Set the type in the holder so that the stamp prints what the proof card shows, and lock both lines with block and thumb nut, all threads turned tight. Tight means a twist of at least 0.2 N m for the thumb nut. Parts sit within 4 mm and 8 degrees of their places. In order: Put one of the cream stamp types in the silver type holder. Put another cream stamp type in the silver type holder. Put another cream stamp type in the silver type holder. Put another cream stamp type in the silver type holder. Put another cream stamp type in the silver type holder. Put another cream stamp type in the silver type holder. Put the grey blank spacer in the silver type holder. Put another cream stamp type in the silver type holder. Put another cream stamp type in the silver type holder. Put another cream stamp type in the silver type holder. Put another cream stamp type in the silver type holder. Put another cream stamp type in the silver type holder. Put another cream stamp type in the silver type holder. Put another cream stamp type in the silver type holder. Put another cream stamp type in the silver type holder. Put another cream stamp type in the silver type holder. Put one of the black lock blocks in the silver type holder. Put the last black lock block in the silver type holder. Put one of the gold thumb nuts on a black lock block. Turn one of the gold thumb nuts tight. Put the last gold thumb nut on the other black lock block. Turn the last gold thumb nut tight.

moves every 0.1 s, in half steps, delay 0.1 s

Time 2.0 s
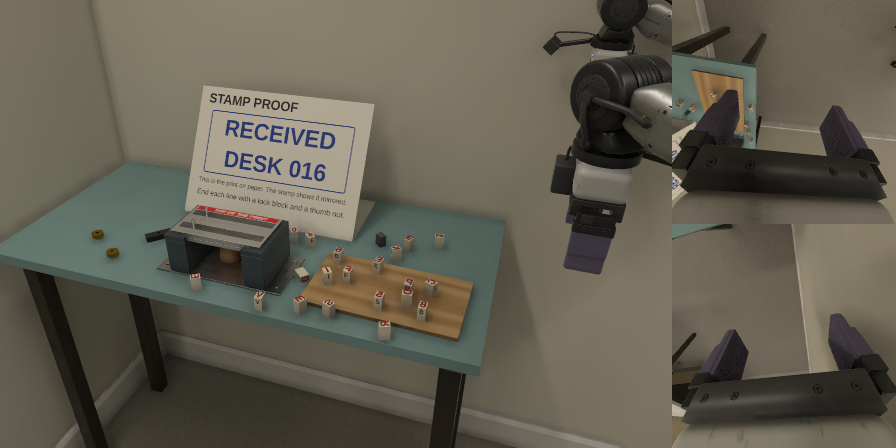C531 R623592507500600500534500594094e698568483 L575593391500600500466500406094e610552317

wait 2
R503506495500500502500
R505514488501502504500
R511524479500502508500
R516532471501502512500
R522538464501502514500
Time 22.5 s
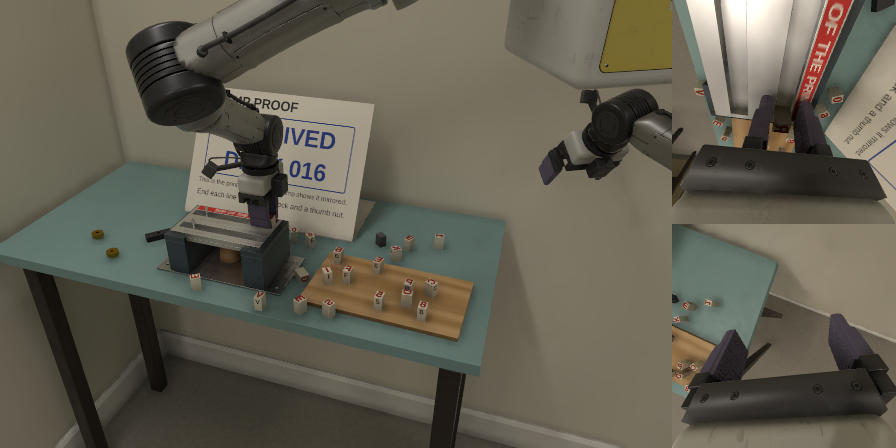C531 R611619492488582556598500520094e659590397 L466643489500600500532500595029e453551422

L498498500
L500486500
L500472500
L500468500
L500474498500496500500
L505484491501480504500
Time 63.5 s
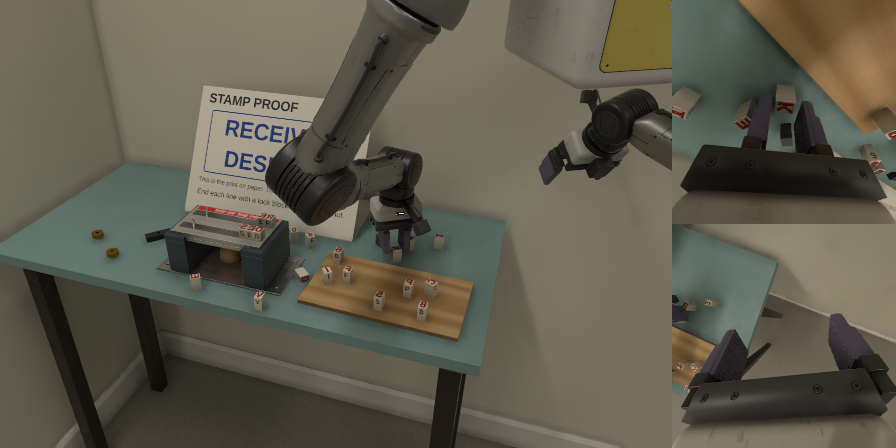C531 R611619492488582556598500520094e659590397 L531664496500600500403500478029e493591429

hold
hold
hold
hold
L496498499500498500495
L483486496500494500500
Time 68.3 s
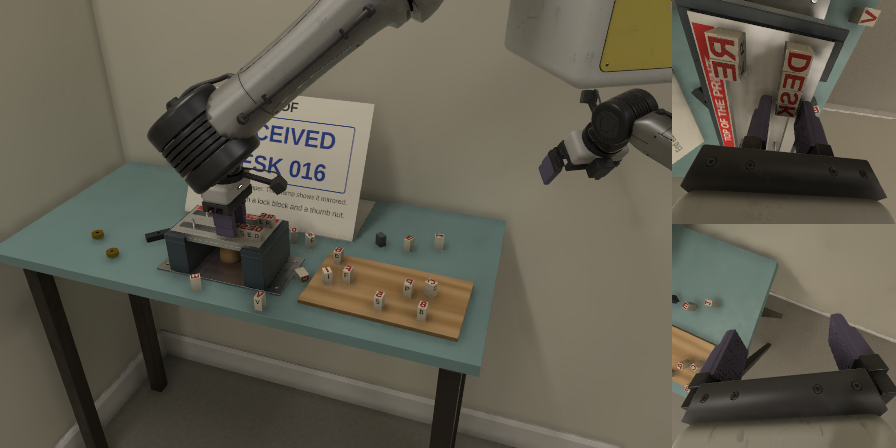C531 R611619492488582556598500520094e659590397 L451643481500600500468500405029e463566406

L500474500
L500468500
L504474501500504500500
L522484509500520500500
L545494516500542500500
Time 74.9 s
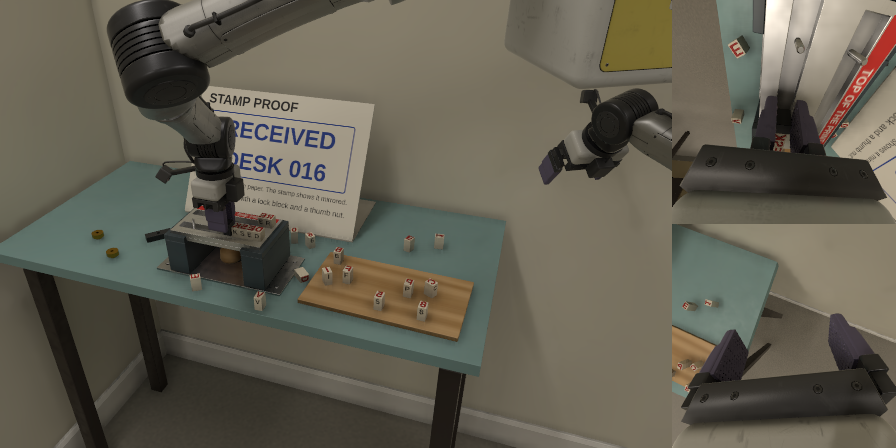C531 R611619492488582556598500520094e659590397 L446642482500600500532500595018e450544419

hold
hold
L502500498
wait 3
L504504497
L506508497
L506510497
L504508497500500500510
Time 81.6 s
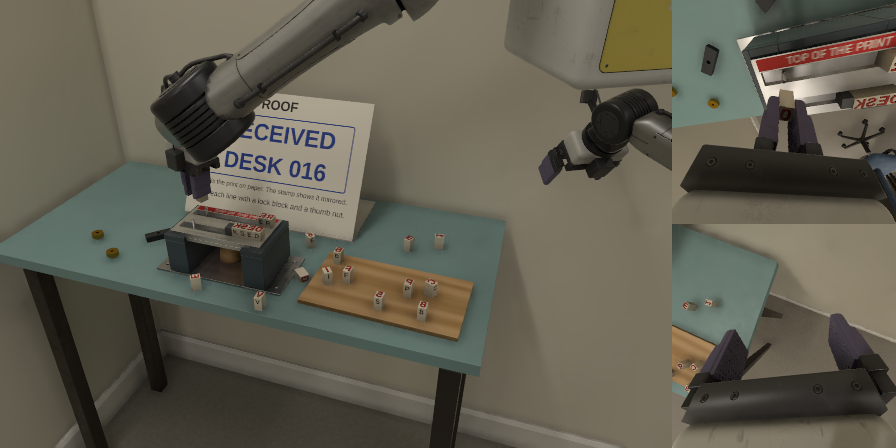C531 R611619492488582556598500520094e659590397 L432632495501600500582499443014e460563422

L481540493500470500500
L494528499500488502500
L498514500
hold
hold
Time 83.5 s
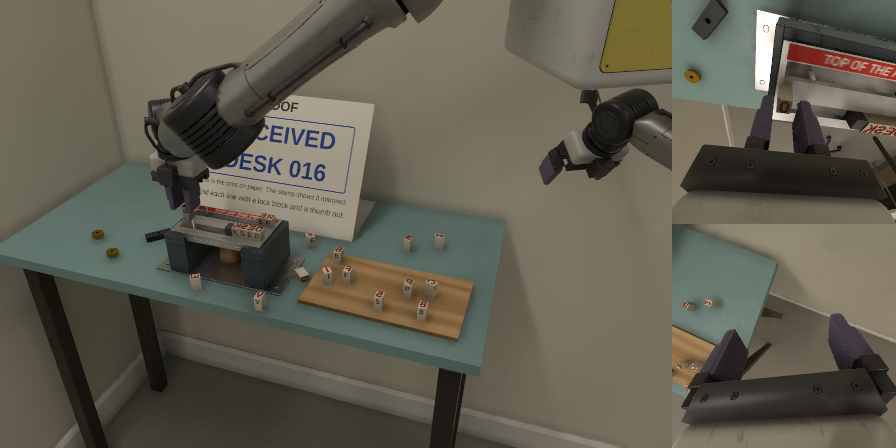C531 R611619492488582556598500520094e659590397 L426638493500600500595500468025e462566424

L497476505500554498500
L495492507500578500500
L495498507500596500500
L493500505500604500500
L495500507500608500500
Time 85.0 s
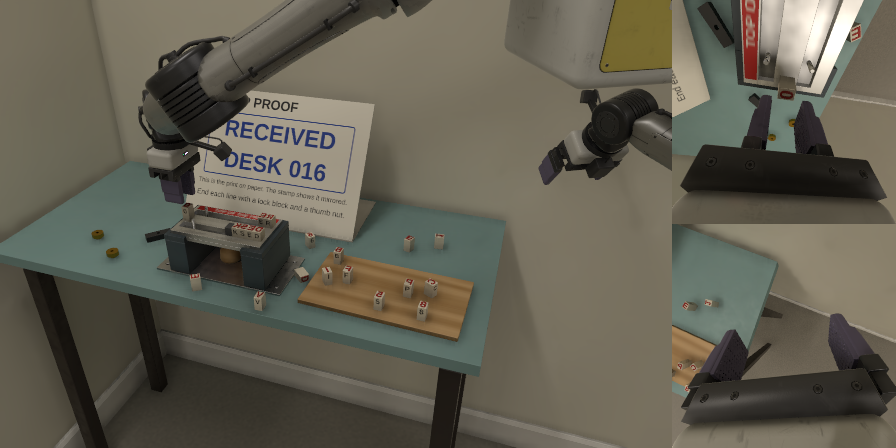C531 R611619492488582556598500520094e659590397 L424634496500600500468500405029e457558428

L498514498
L500528498
L500536500
L500530500
L500516500500500500485
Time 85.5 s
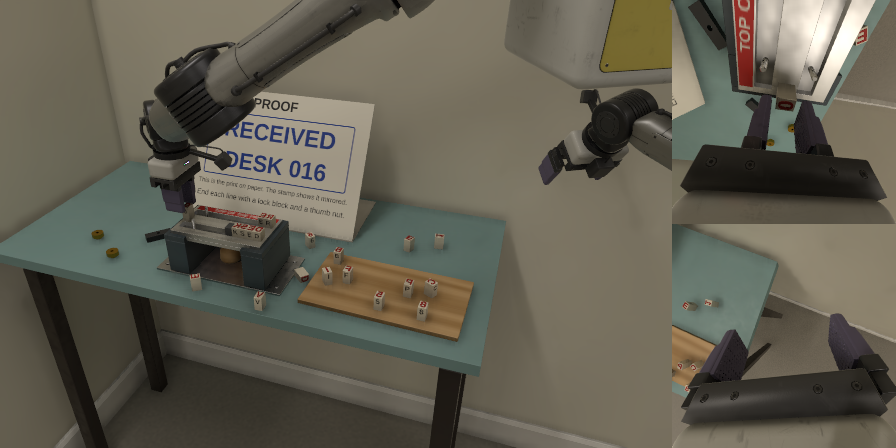C531 R611619492488582556598500520094e659590397 L424640496500600500468500405029e459561429

hold
hold
hold
hold
hold
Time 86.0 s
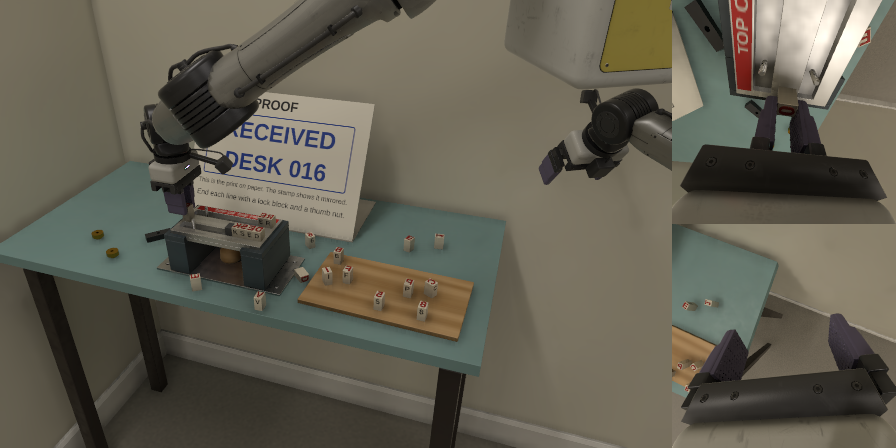C531 R611619492488582556598500520094e659590397 L424641496500600500468500405019e460562430

L500498500
L502488500500500500495
L507474495
L524462482
L544462467
L568486451
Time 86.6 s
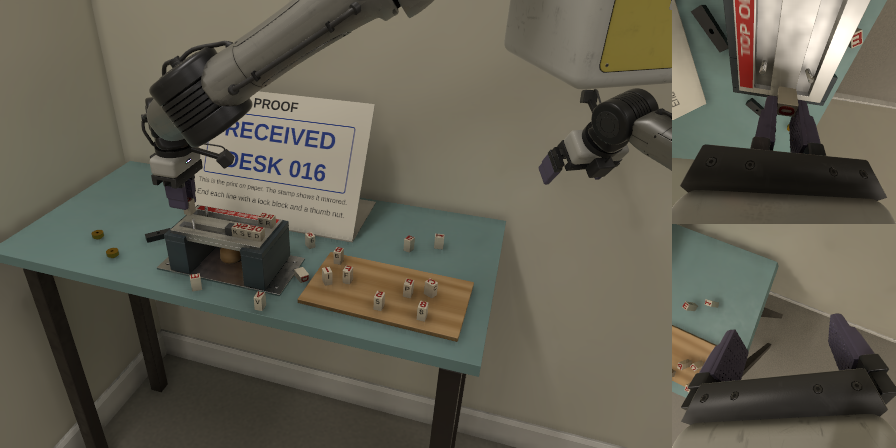C531 R611619492488582556598500520094e659590397 L426636495500600500468500405018e458559426

L581512445
L568528455
L544530471
L518520487
L505508495500502500500
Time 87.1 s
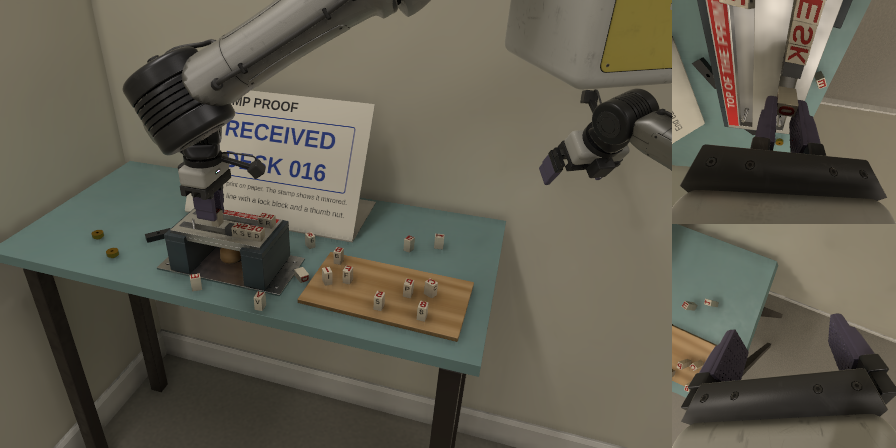C531 R611619492488582556598500520094e659590397 L442638484500600500468500405018e456556412

hold
hold
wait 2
L500504502
L502508502
L504510499
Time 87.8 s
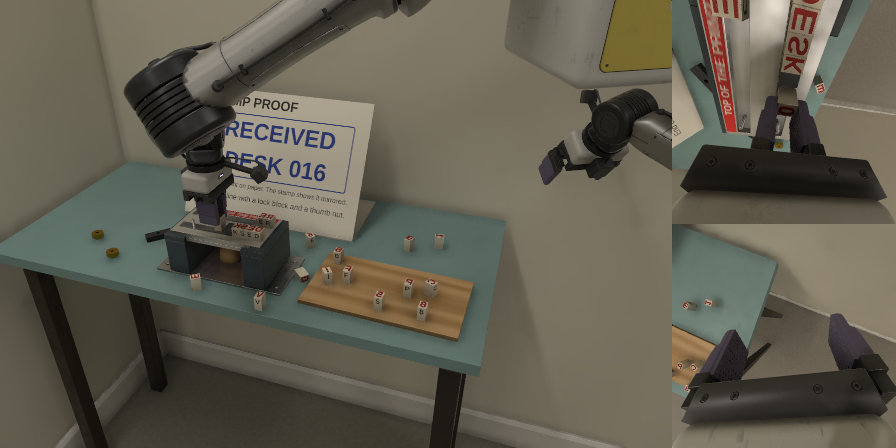C531 R611619492488582556598500520094e659590397 L442639483500600500468500405018e456557411

L504510499
L502508500
L502506500
L502504500
hold
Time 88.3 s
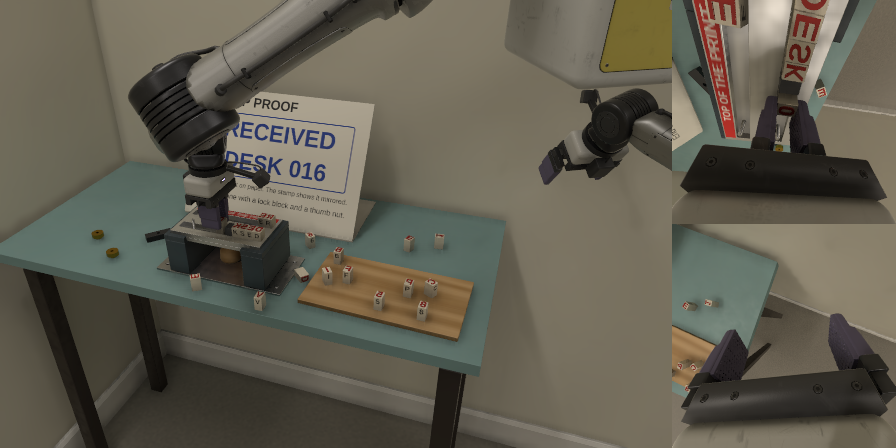C531 R611619492488582556598500520094e659590397 L443641483500600500468500405018e457558412

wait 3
L502504498
L506506497
L506508497
L504506499498500498511
L500504500
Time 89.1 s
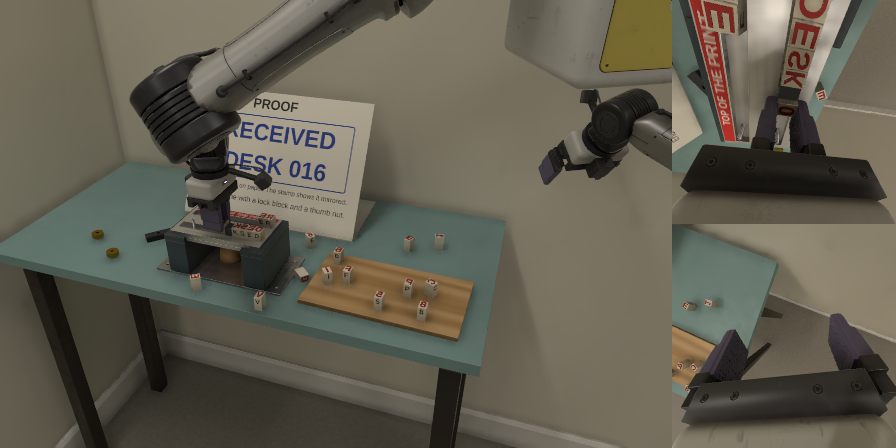C531 R611619492488582556598500520094e659590397 L444642483500600500468500405018e457559412

L500502500500500500500
hold
hold
hold
L500498500
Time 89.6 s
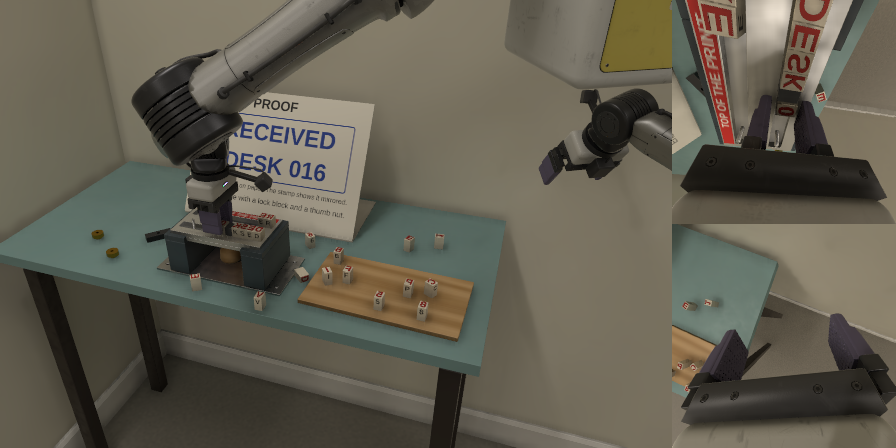C531 R611619492488582556598500520094e659590397 L444643483500600500468500405029e458559412

L500486500
L500474500
L500470500
L504474499
L521484505500508500500
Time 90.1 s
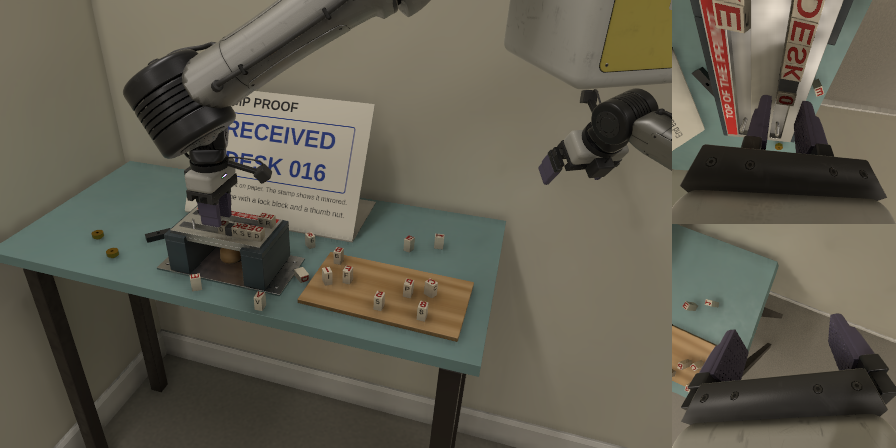C531 R611619492488582556598500520094e659590397 L444638483500600500468500405029e456557411

L542494510500516500500
L577500517500528500500
L606502523500538500500
L621502526500546500500
L628500529500548498500
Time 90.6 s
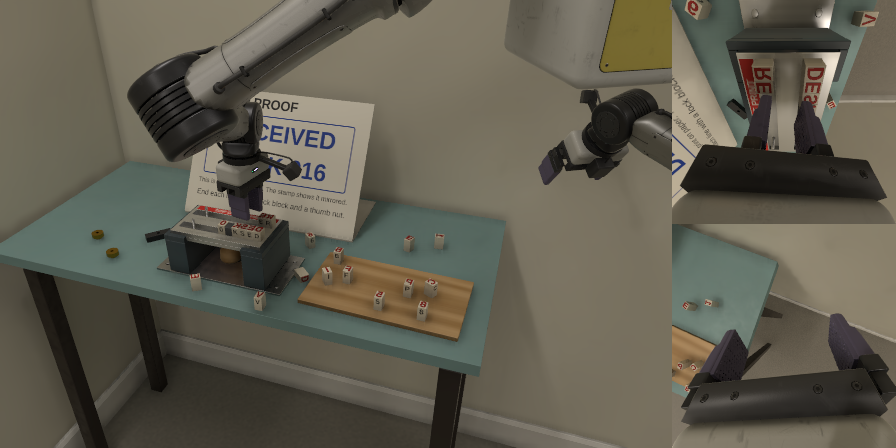C531 R611619492488582556598500520094e659590397 L461637487500600500447500415029e457558411

L628498529500548498500
L630500529500548500500e528538540
L630502529500550500500
L630500529500550500500
L630500529500548498500
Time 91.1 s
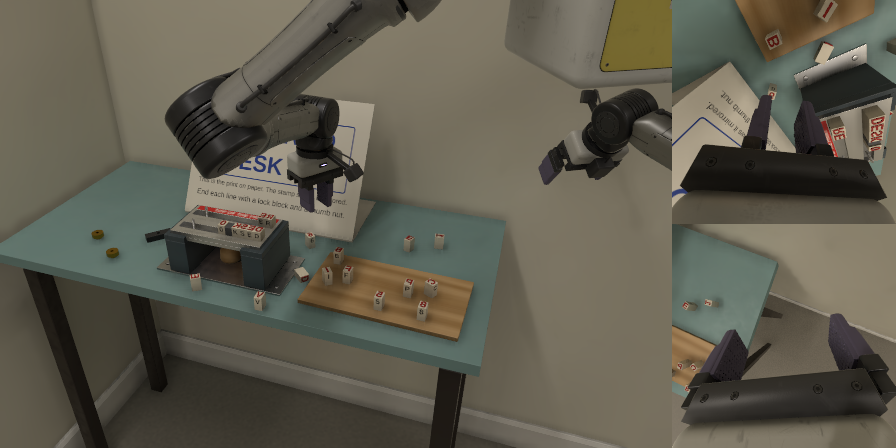C531 R611619492488582556598500520094e659590397 L494637494500600500416500446029e464568420

L627500527500548500500
L628504529500548500500
L630510529500548500500
L630530529500548498500
L627554527500548500500
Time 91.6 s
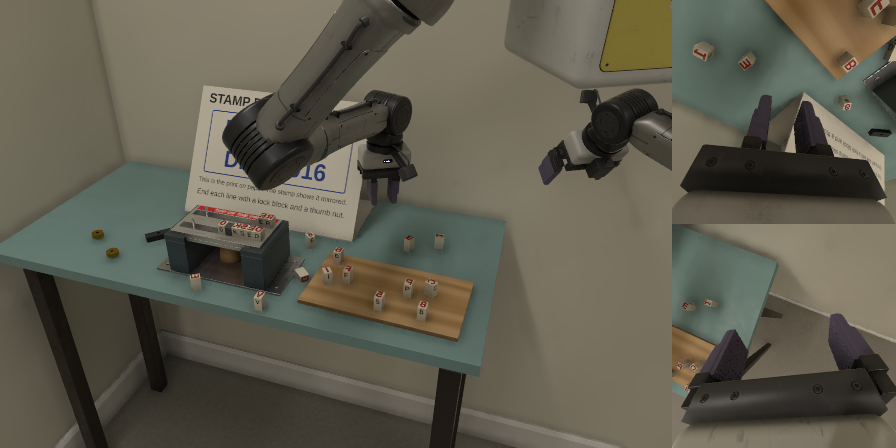C531 R611619492488582556598500520094e659590397 L524638501500600500402500481029e478580435

L625576526500546500500
L615584523500542500500
L586568518502532498500
L552544512502520498500e545510530
L521522505500510500500
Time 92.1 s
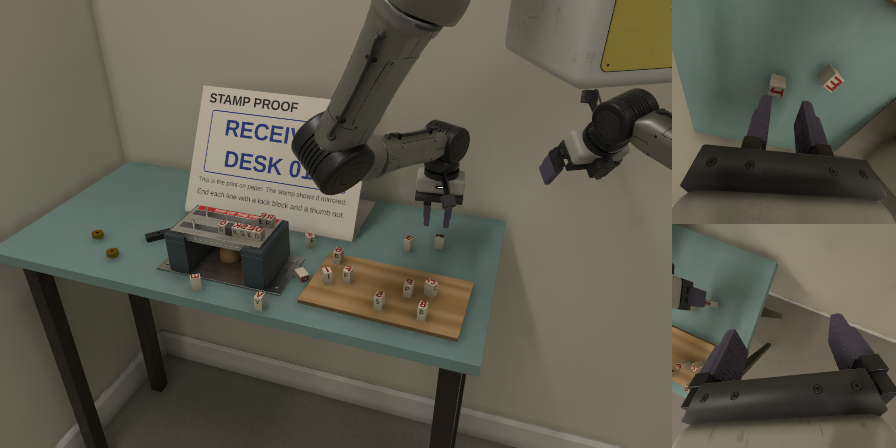C531 R611619492489582556598500520094e659590397 L554655508500600500402500519029e500589449

L507508503
hold
hold
L500506500500504500500
L502514500500506500500
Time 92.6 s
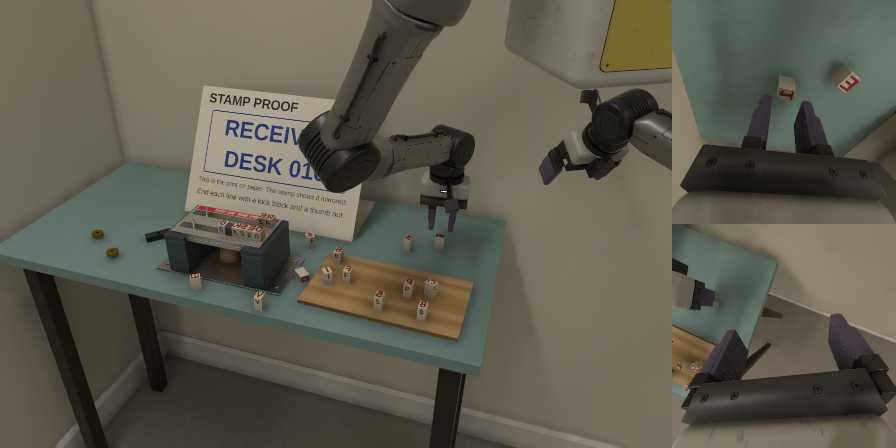C531 R611619492488582556598500520094e659590397 L557658508500600500403500524029e503589451

L502528500
L502536498
L500530500
L500514500502500500485
hold
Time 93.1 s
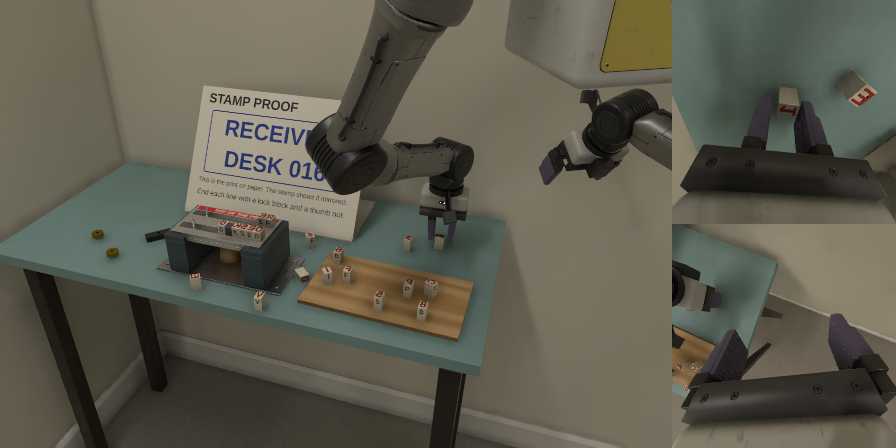C531 R611619492488582556598500520094e659590397 L557664508500600500404500526029e505590452

hold
hold
hold
hold
L498498500
L496486501500500500495
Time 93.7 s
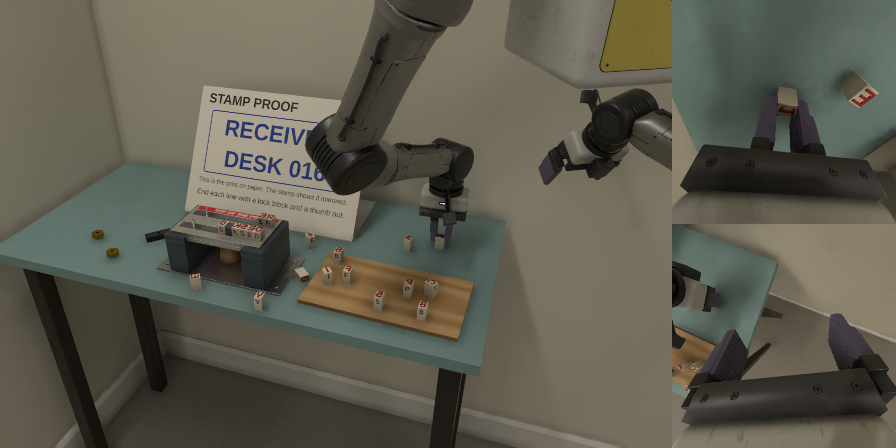C531 R611619492488582556598500520094e659590397 L557664508500600500404500526019e505590451

L490468500500496500500
L463438493500486500500
L431412486498476500500
L396396479498464500500
L373392477498454500500e391454448
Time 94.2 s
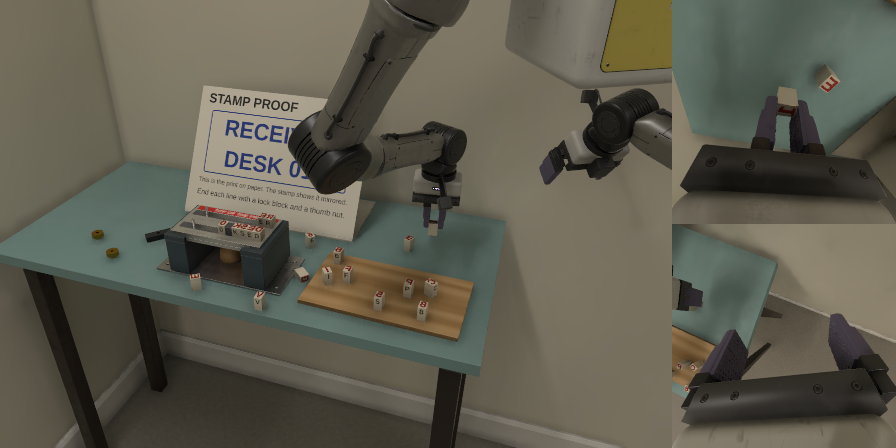C531 R611619492488582556598500520094e659590397 L550653507500600500402500518018e497588448

L362394472500450500500
L362402472500450500500
L364426472498450500500
L363454474498450500500
L360480472500448500500
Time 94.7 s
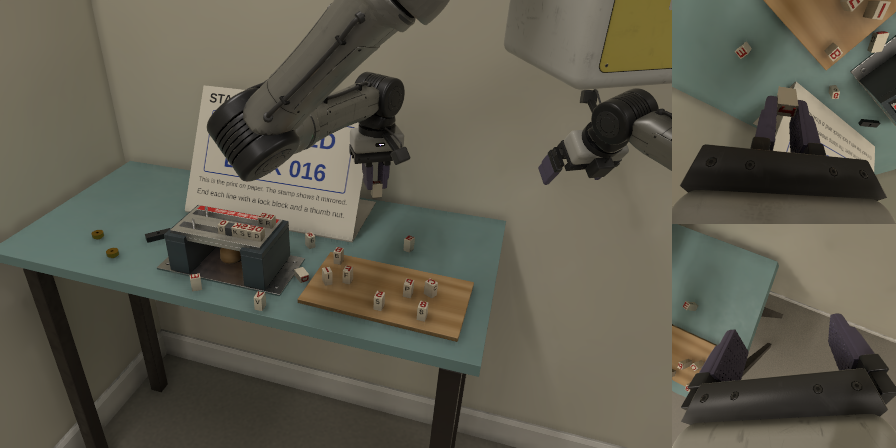C531 R611619492488582556598500520094e659590397 L517628500500600500403500476018e471574433

L362494472500450500500
L365500474500450500500
L365500476500450500500
L363500474500450502500
L362500472500450502500
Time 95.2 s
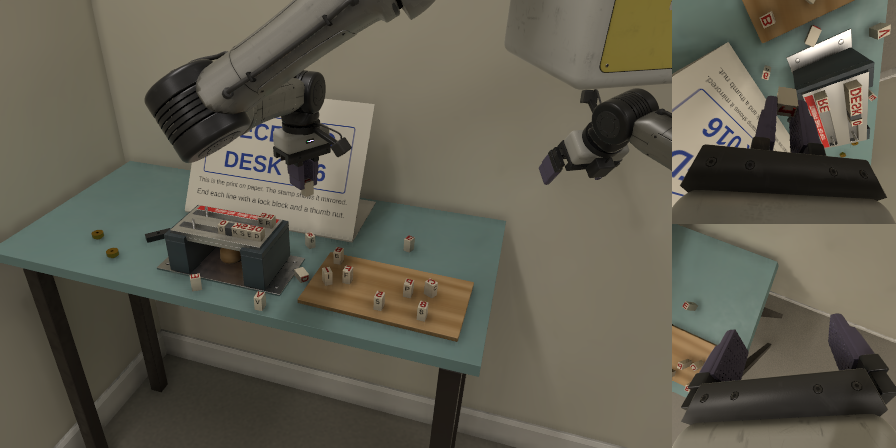C531 R611619492488582556598500520094e659590397 L482625493501600500423500436018e458560417

L365500474500450500500e472448472
L367498473500452500500e477456481
L377498476500456502500
L400500481500464502500
L437508487500476500500
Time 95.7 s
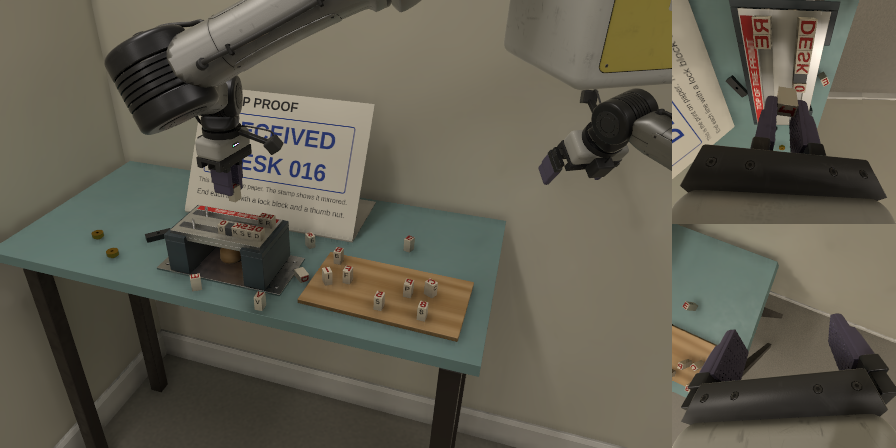C531 R611619492488582556598500520094e659590397 L450625487500600500454500411018e452549411

L469518495500488500500
L491542497
L500562500
L502562500
L502546500
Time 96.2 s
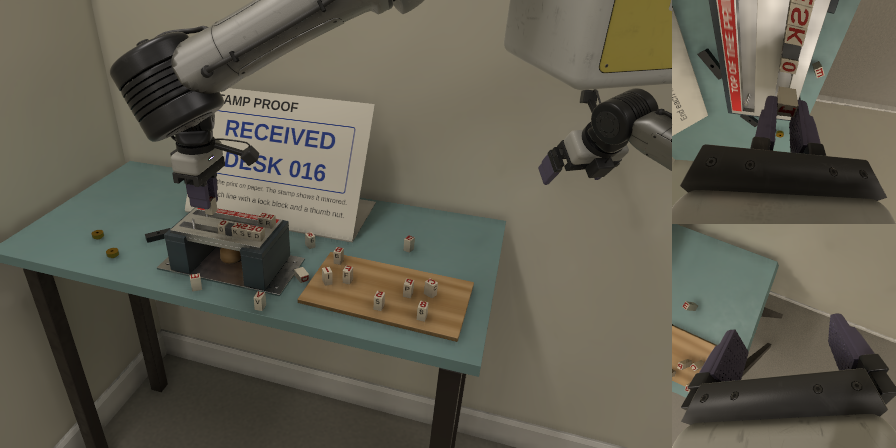C531 R611619492488582556598500520094e659590397 L439633485500600500468500405018e454553412

L500522500
hold
hold
hold
L500504500
L502510500
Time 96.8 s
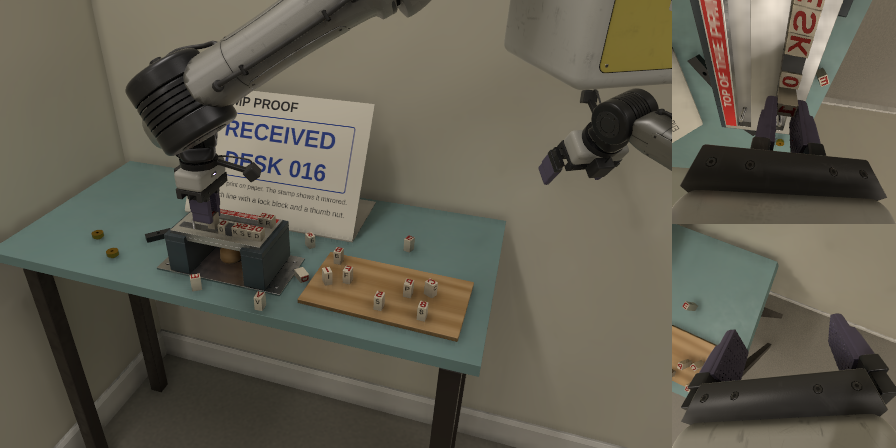C531 R611619492488582556598500520094e659590397 L439639485500600500467500405018e456557413

L504510499
L504508499
L502508500
L502508500
hold
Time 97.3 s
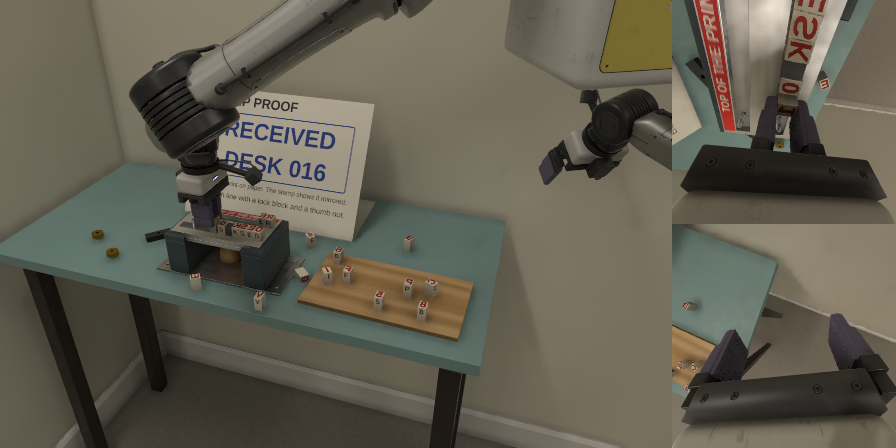C531 R611619492488582556598500520094e659590397 L439641485500600500467500405018e457558414

hold
hold
L502504500
L506506497
L506508497
L502506500500500500511
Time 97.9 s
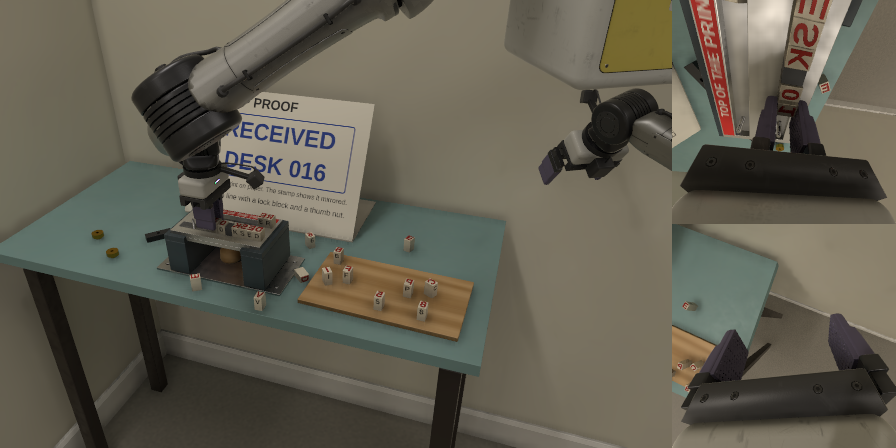C531 R611619492488582556598500520094e659590397 L440642484500600500468500405018e457559414

L500504500
hold
hold
hold
hold
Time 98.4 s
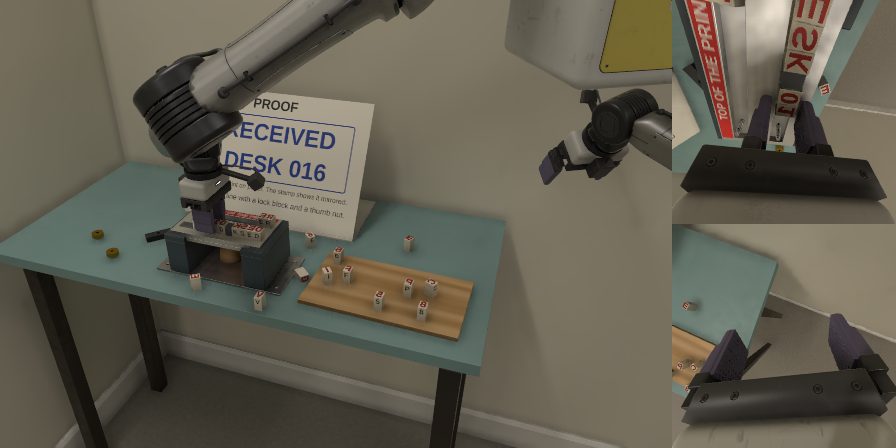C531 R611619492488582556598500520094e659590397 L440643484500600500468500405029e457559414

L500498500
L500488500
L500472500
L498450500
L500438502500502500500
L509446505500514498500
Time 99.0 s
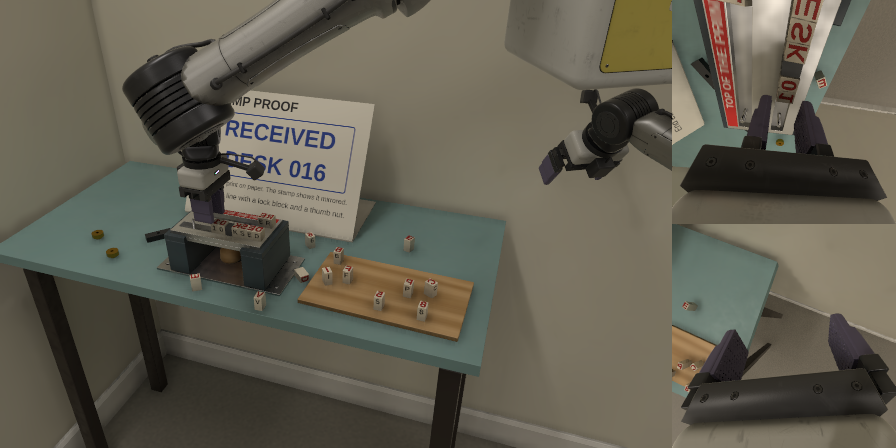C531 R611619492488582556598500520094e659590397 L440636484500600500467500405029e456556412

L524464509497530494500
L545484518492558489500
L560494523490582487500
L569500530488596486500
L573500529484602488500
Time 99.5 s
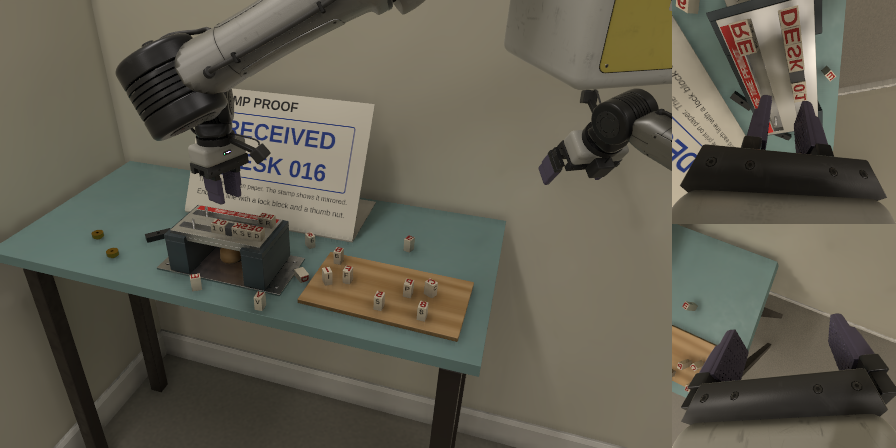C531 R611619492488582556598500520094e659590397 L450629488506600494428500430029e453553414

L573500530482606490500
L571502530481606495500
L569518530480606499500
L570536532480606503500
L570562532481606505500
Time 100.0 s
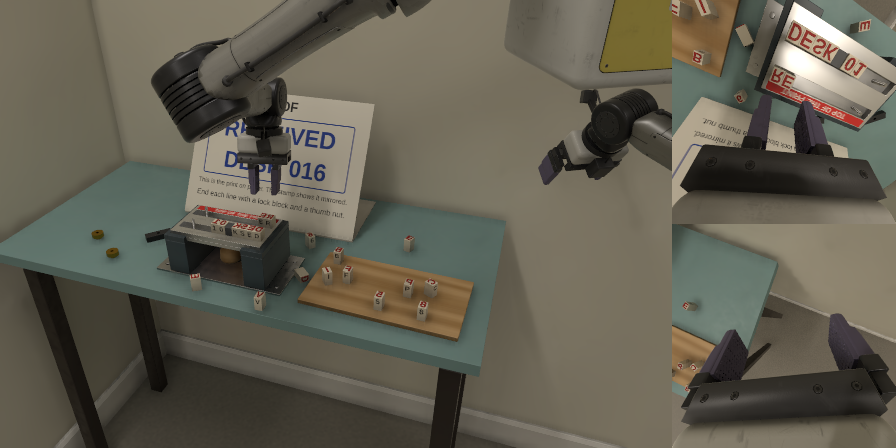C531 R611619492488582556598500520094e659590397 L468632496495597475401499517029e458560429

L566582533483604509500
L559592530487592510500
L548586525491576509500
L531566518495550507500
L516542510497528505500
